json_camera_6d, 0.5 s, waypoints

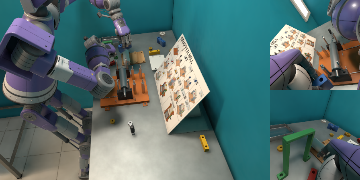R -168 -203 1355, -12 50 86, 81 -45 37, 72, tips 15 -12 123, 16 106 124, 6 44 74, -10 40 66. L -66 -251 1212, 8 70 71, -50 -59 64, 14, tips 17 -29 124, 19 -58 126, 5 -57 125, -12 -57 121. Base. Camera 878, -7 -70 -71
{"right": {"position": [-0.168, -0.203, 1.355], "rotation": [-0.577, -0.738, 0.349, 0.808, -0.455, 0.375], "gripper": 0.072, "thumb": [0.015, -0.012, 0.123], "index": [0.016, 0.106, 0.124], "middle": [0.006, 0.044, 0.074], "ring": [-0.010, 0.040, 0.066]}, "left": {"position": [-0.066, -0.251, 1.212], "rotation": [-0.862, 0.407, -0.301, -0.500, -0.588, 0.636], "gripper": 0.014, "thumb": [0.017, -0.029, 0.124], "index": [0.019, -0.058, 0.126], "middle": [0.005, -0.057, 0.125], "ring": [-0.012, -0.057, 0.121]}, "base": [0.000, 0.000, 0.000]}

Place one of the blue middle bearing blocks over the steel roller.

{"right": {"position": [-0.168, -0.202, 1.355], "rotation": [-0.577, -0.738, 0.349, 0.808, -0.454, 0.375], "gripper": 0.071, "thumb": [0.015, -0.012, 0.123], "index": [0.016, 0.106, 0.123], "middle": [0.006, 0.044, 0.074], "ring": [-0.010, 0.040, 0.067]}, "left": {"position": [-0.093, -0.204, 1.155], "rotation": [-0.992, 0.123, -0.016, -0.098, -0.696, 0.711], "gripper": 0.000, "thumb": [0.019, -0.063, 0.110], "index": [0.019, -0.035, 0.116], "middle": [0.005, -0.048, 0.121], "ring": [-0.011, -0.055, 0.120]}, "base": [0.000, 0.000, 0.000]}
